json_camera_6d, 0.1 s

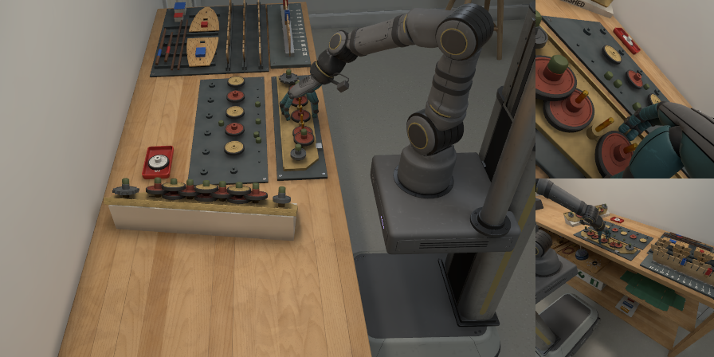R 87 -169 1391, 3 73 68, -100 4 0, 57, tips 13 3 105, 20 73 105, 5 73 105. Base. Camera 1673, -4 -73 -68
{"arm": {"position": [0.087, -0.169, 1.391], "rotation": [0.026, 0.679, -0.734, -0.999, 0.041, 0.002], "gripper": 0.057, "thumb": [0.013, 0.003, 0.105], "index": [0.020, 0.073, 0.105], "middle": [0.005, 0.073, 0.105]}, "base": [0.000, 0.000, 0.000]}

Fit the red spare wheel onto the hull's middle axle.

{"arm": {"position": [0.087, -0.168, 1.391], "rotation": [0.028, 0.679, -0.734, -0.999, 0.046, 0.005], "gripper": 0.062, "thumb": [0.013, 0.004, 0.105], "index": [0.020, 0.080, 0.105], "middle": [0.005, 0.079, 0.106]}, "base": [0.000, 0.000, 0.000]}
